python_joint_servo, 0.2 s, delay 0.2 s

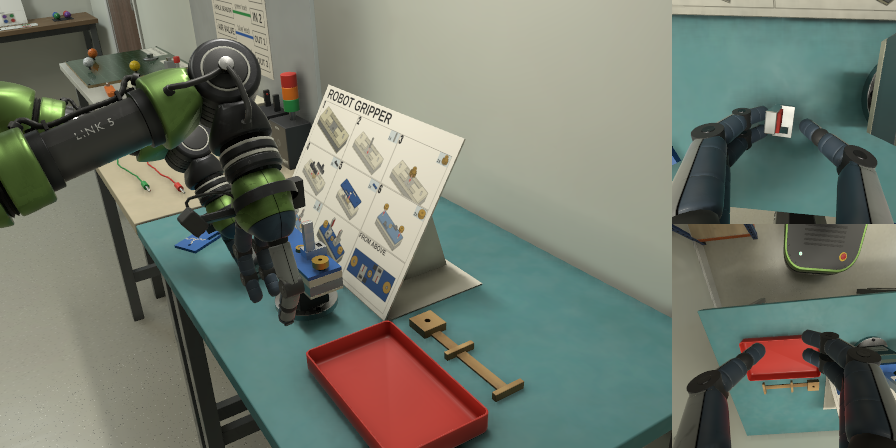R joints -11 -9 110 -40 -100 -95, 409 -228 199, 0 1 -100, -15 99 1, 40, tips 0 -30 146, 12 28 147, -12 28 147. L joints 0 -6 75 41 -58 72, 454 173 21, 25 10 -96, 11 -99 -8, 33, tips 0 26 146, 12 -25 147, -12 -25 147. Torso joints 831. Base. Camera 290 -821 584, 28 85 -45, 93 -35 -7
right.servo_j([-0.191, -0.155, 1.913, -0.702, -1.740, -1.664])
right.gripper.move(0.040)
right.move_thumb(0.000, -0.030, 0.146)
right.move_index(0.012, 0.028, 0.147)
right.move_middle(-0.012, 0.028, 0.147)
left.servo_j([-0.003, -0.098, 1.313, 0.714, -1.019, 1.252])
left.gripper.move(0.033)
left.move_thumb(0.000, 0.026, 0.146)
left.move_index(0.012, -0.025, 0.147)
left.move_middle(-0.012, -0.025, 0.147)
torso.move(0.831)
base.move(0.000, 0.000, 0.000)

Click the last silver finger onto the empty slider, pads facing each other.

right.move_index(0.012, 0.028, 0.146)
left.gripper.move(0.014)
left.move_thumb(0.000, 0.015, 0.146)
left.move_index(0.012, -0.014, 0.147)
left.move_middle(-0.012, -0.014, 0.147)
